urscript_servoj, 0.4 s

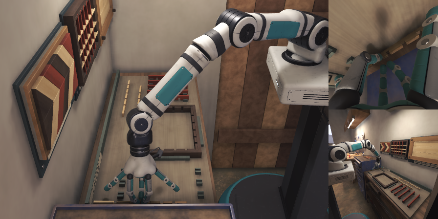R joints -36 71 57 25 44 -75, 610 493 53, -3 34 -94, -7 94 34, 18, tips 0 -17 147, 113 -37 129, 10 14 147, -10 13 147, -113 -37 129. Torso joints 746. Base. Camera 463 1218 881, 8 -83 -56, -100 -9 -1
servoj([-0.6302, 1.2374, 1.0015, 0.4360, 0.7623, -1.3103])
rq_move(227)
set_thumb([0.000, -0.017, 0.147])
set_index([0.113, -0.037, 0.129])
set_middle([0.010, 0.014, 0.147])
set_ring([-0.010, 0.013, 0.147])
set_little([-0.113, -0.037, 0.129])
set_torso([0.746])
set_base([0.000, 0.000, 0.0000])

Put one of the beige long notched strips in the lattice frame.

servoj([-0.6294, 1.2688, 0.9829, 0.4426, 0.7494, -1.3194])
rq_move(226)
set_index([0.114, -0.037, 0.128])
set_little([-0.114, -0.037, 0.128])
